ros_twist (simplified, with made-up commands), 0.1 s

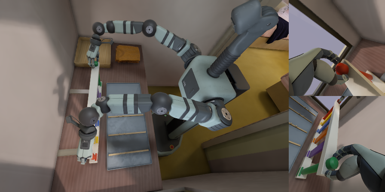R 662 -247 1054, 0 0 -100, 45 90 0, 41, tips 12 12 105, 20 66 105, 5 66 105, -8 34 55. L 668 283 1057, 1 0 -100, -18 -98 0, 41, tips 12 -13 104, 20 -66 105, 6 -67 105, -8 -34 56. Base. Camera 546 391 1727, -22 -49 -84, -98 11 19

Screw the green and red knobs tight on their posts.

right_twist: {linear: {x: -0.006, y: -0.001, z: 0.006}, angular: {x: 0.00, y: -0.01, z: 0.02}}
right_gripper: {position: 0.042}
right_thumb: {thumb_x: 0.000, thumb_y: 0.000, thumb_z: 0.000}
right_index: {index_x: 0.000, index_y: 0.000, index_z: 0.000}
right_middle: {middle_x: 0.000, middle_y: 0.000, middle_z: 0.000}
right_ring: {ring_x: 0.000, ring_y: 0.000, ring_z: 0.000}
left_twist: {linear: {x: 0.000, y: 0.000, z: 0.000}, angular: {x: 0.02, y: 0.01, z: 0.04}}
left_gripper: {position: 0.041}
left_thumb: {thumb_x: 0.000, thumb_y: 0.000, thumb_z: 0.000}
left_index: {index_x: 0.000, index_y: 0.000, index_z: 0.000}
left_middle: {middle_x: 0.000, middle_y: 0.000, middle_z: 0.000}
left_ring: {ring_x: 0.000, ring_y: 0.000, ring_z: 0.000}
cmd_vel: {linear: {x: 0.000, y: -0.001}, angular: {z: -0.01}}
